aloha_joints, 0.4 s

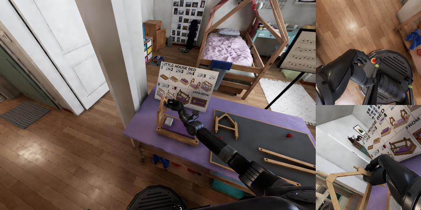R joints 18 31 -36 84 51 11 74, 567 -139 921, 49 87 3, 87 -49 3, 16, tips 16 34 125, 22 60 127, 4 70 125, -12 59 121, -28 72 109. L joints -33 19 -3 71 56 -31 36, 69 259 510, -6 -76 -65, -42 -57 71, 60, tips 15 -9 124, 21 -84 126, 4 -84 125, -12 -85 122, -28 -87 109. Torso joints 344. Base. Head -8 46. Camera 73 -11 1437, 68 -10 -73, -14 -99 0
[-0.583, 0.327, -0.046, 1.246, 0.983, -0.547, 0.622, 0.63, 0.015, -0.009, 0.124, 0.021, -0.084, 0.126, 0.004, -0.084, 0.125, -0.012, -0.085, 0.122, -0.028, -0.087, 0.109, 0.305, 0.542, -0.626, 1.467, 0.886, 0.184, 1.299, 0.17, 0.016, 0.034, 0.125, 0.022, 0.060, 0.127, 0.004, 0.070, 0.125, -0.012, 0.059, 0.121, -0.028, 0.072, 0.109, 0.344, 0.000, 0.000, 0.000, -0.139, 0.802]

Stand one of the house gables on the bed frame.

[-0.584, 0.327, -0.046, 1.246, 0.984, -0.547, 0.621, 0.63, 0.015, -0.009, 0.124, 0.021, -0.084, 0.126, 0.004, -0.084, 0.125, -0.012, -0.085, 0.122, -0.028, -0.087, 0.109, 0.346, 0.551, -0.726, 1.374, 0.866, 0.306, 1.363, 0.01, 0.016, 0.050, 0.120, 0.021, 0.050, 0.124, 0.004, 0.070, 0.125, -0.012, 0.054, 0.119, -0.027, 0.072, 0.109, 0.344, 0.000, 0.000, 0.000, -0.139, 0.802]
